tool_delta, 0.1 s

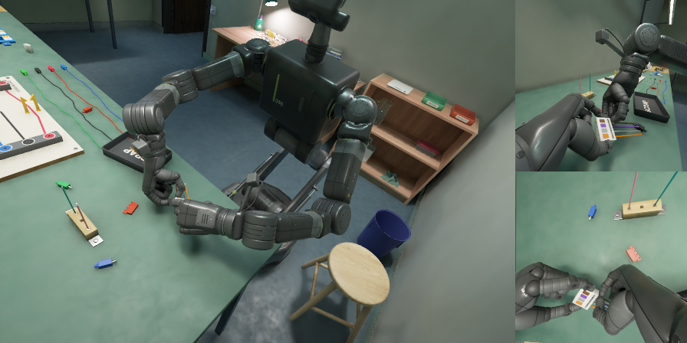R -76 546 439, 80 59 -7, -57 74 -34, 0, tips 19 38 106, 19 53 108, 6 44 67, -10 42 60, -22 40 55. L -59 530 411, -39 67 64, 92 27 28, 26, tips 13 -17 124, 17 -72 126, 7 -45 62, -10 -44 55, -22 -42 51. Base. Camera 597, 16 66 73, 97 -24 0

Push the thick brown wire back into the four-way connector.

R499500499500500500504t499495500i499506500m500500503r500500501l501500501 L500500500500500500485t504482497i501515497m500500500r500500500l500499500 B500500500
